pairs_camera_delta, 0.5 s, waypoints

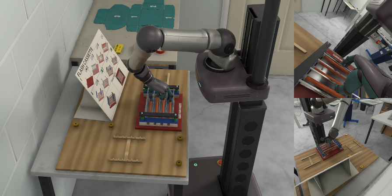R 62 6 1975, 1 78 63, 100 5 -7, 63, tips 15 8 124, 24 86 125, 6 86 125, -10 43 56, -22 42 51. Base. Camera 1345, -1 -78 -63

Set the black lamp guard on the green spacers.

position x=+1 y=+5 z=+4 rotation rx=-0.1 ry=+0.3 rz=-0.3 grip=-15 thumb thumb_x=-1 thumb_y=+19 thumb_z=-2 index index_x=-1 index_y=-9 index_z=+0 middle middle_x=+0 middle_y=-10 middle_z=-2 ring ring_x=+0 ring_y=+0 ring_z=+0 little little_x=+1 little_y=-1 little_z=+1 | base forward=+0 left=+1 turn_left=+0.0
